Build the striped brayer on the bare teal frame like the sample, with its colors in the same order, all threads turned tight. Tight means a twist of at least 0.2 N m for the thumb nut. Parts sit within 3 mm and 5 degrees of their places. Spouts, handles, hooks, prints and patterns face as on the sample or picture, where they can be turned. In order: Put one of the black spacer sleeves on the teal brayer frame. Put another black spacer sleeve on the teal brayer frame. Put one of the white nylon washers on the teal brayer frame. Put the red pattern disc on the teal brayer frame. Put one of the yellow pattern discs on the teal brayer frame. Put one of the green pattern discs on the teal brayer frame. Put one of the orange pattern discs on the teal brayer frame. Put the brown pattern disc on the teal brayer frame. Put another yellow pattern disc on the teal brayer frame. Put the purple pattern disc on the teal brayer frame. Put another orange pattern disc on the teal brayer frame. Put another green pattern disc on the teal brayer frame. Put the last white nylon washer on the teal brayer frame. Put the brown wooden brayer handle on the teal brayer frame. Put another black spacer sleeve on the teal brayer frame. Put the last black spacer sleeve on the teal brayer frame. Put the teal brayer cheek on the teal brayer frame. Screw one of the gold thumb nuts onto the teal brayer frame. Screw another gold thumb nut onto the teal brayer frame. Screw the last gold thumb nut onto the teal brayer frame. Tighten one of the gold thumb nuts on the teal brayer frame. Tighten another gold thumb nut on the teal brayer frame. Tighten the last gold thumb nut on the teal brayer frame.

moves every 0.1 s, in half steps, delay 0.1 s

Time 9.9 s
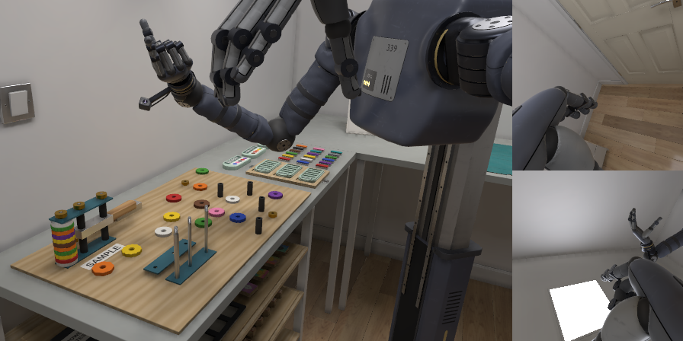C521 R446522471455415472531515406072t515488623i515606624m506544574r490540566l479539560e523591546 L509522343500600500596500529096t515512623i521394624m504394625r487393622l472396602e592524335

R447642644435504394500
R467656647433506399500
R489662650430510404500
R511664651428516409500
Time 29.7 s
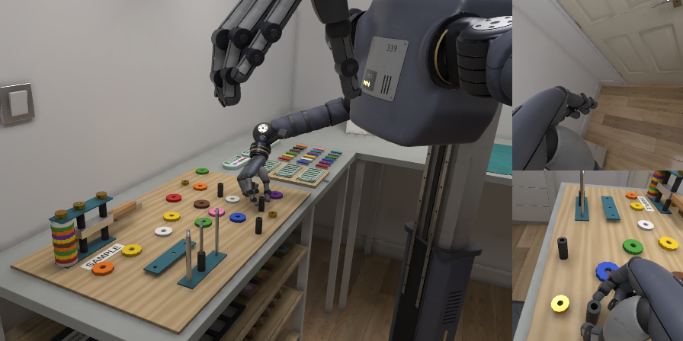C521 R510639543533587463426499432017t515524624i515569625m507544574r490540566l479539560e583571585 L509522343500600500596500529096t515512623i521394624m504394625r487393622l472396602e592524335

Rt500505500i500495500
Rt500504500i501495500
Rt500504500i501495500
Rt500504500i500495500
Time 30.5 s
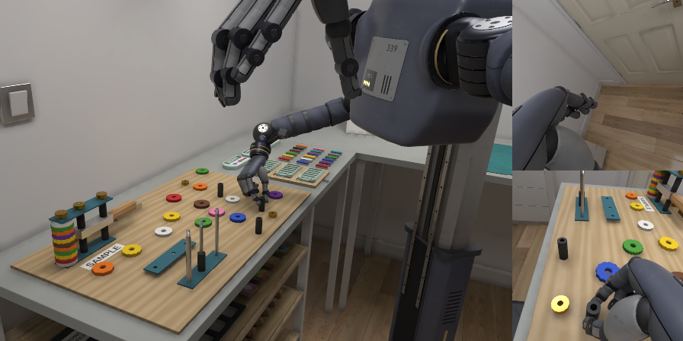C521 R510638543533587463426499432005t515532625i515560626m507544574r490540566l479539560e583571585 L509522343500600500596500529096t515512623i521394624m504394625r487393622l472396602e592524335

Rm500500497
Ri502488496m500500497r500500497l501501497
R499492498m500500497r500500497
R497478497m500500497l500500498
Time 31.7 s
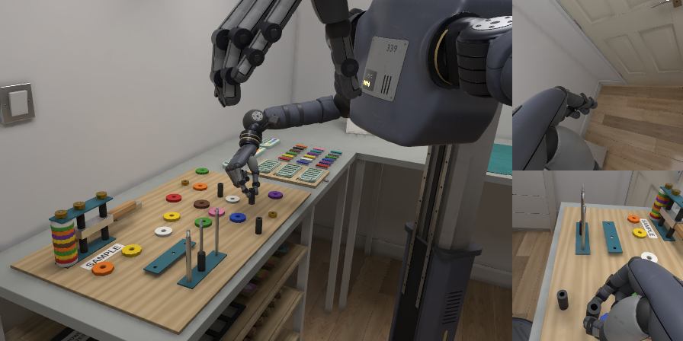C521 R501623522533587463426500433004t515533624i516559625m507544564r490541557l478541551e574573587 L509522343500600500596500529096t515512623i521394624m504394625r487393622l472396602e592524335

R463454411r500501499l500501500
R464454409500502500500e430538465
R464454409500502500500e427540456
R464456409e425538448
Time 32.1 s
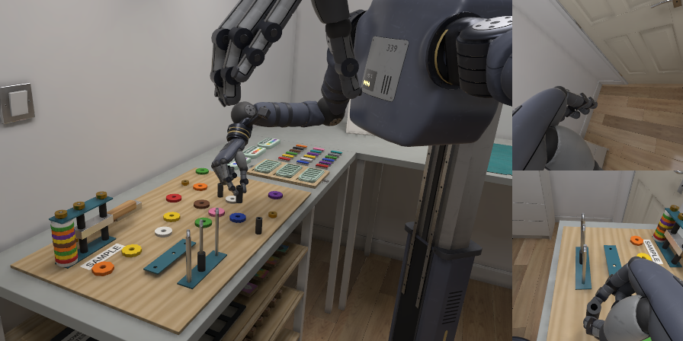C521 R493614503533587463426500433004t515533624i516559625m507545563r490542556l478542551e559580582 L509522343500600500596500529096t515512623i521394624m504394625r487393622l472396602e592524335

R463458413498502501500e425534444
R466460421e431528442
R472468433500502500500
R480482450
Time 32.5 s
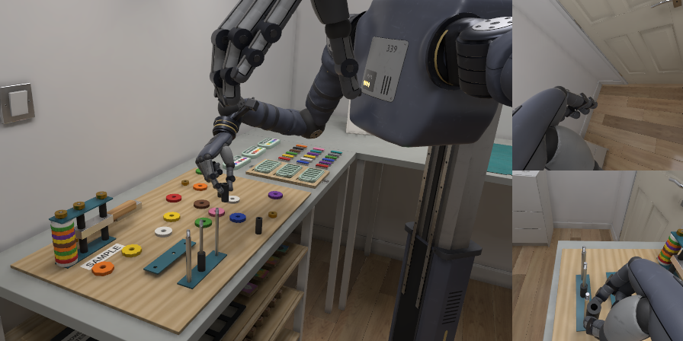C521 R486606486533587462425499434004t515533624i516559625m507545563r490543556l478542551e544587571 L509522343500600500596500529096t515512623i521394624m504394625r487393622l472396602e592524335

R489498468
R495512485
R499514496
hold
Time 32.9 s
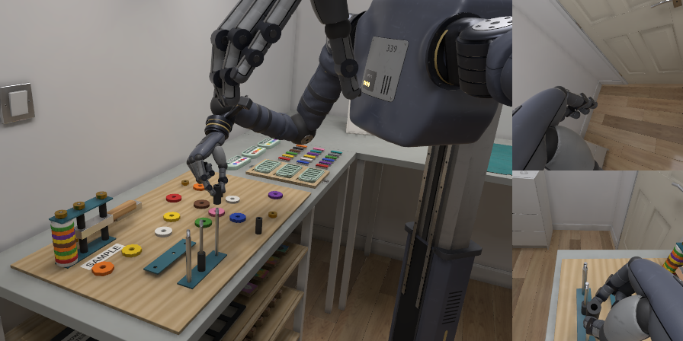C521 R482604477533587462424500434004t515533624i516559625m507545563r490543556l478542551e538589564 L509522343500600500596500529096t515512623i521394624m504394625r487393622l472396602e592524335

R501502502
hold
hold
hold
R501500497
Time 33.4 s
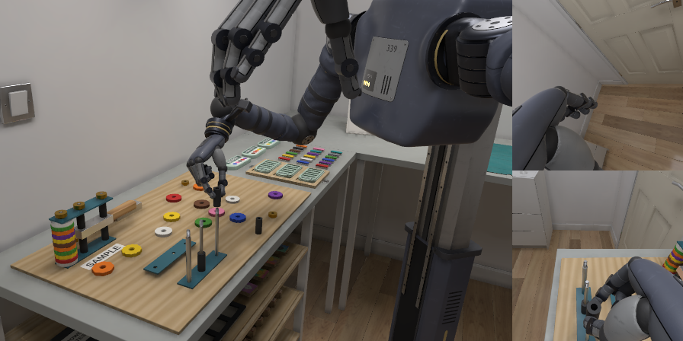C521 R482605477532587462424500434004t515533624i516559625m507545563r490543556l478542551e538589564 L509522343500600500596500529096t515512623i521394624m504394625r487393622l472396602e592524335

R501502497
R502506499
R502510499
R500510500
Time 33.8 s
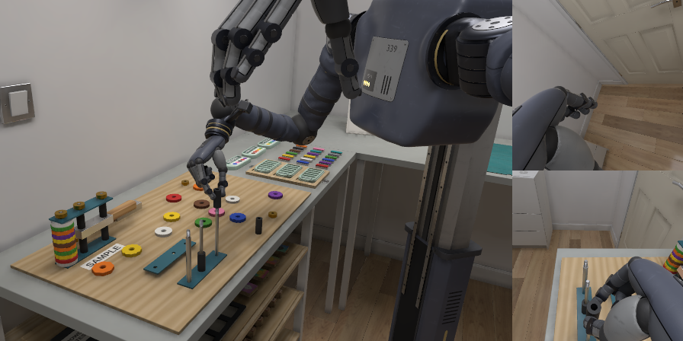C521 R482606477532587462424500435004t515533624i516559625m507545563r490543556l478542551e538589564 L509522343500600500596500529096t515512623i521394624m504394625r487393622l472396602e592524335

R500510500
R500510500
R500508500
hold
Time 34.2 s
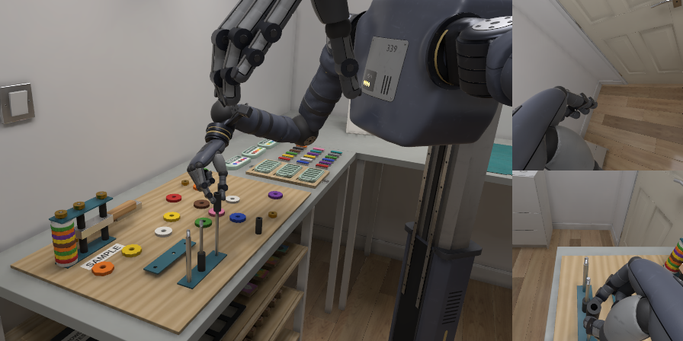C521 R482608476533587462424500434004t515533624i516559625m507545563r490543556l478542551e539590564 L509522343500600500596500529096t515512623i521394624m504394625r487393622l472396602e592524335

hold
hold
R500512500
R500526500
R501540502
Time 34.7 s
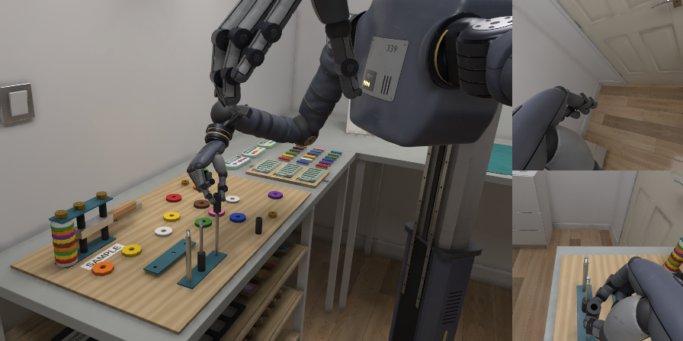C521 R482609476532587462424499434004t515533624i516559625m507545563r490543556l478542551e540590564 L509522343500600500596500529096t515512623i521394624m504394625r487393622l472396602e592524335

R501550502
R500558500
R500560500
R500562500
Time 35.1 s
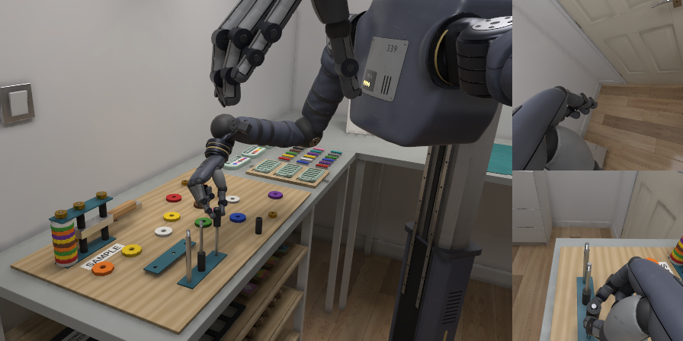C521 R482619476533587462424500434004t515533624i516559625m507545563r490543556l478542551e543591563 L509522343500600500596500529096t515512623i521394624m504394625r487393622l472396602e592524335

R500562500
R500556500
R501548502e514508486
R500534500
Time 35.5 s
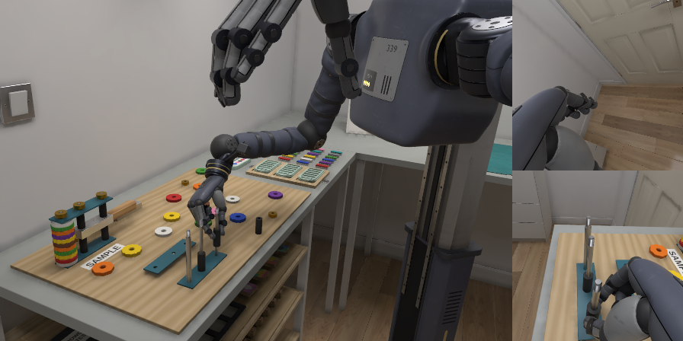C521 R482632476533587462425500434004t515533624i516559625m507545563r490543556l478542551e545593562 L509522343500600500596500529096t515512623i521394624m504394625r487393622l472396602e592524335

R500524500
hold
hold
hold
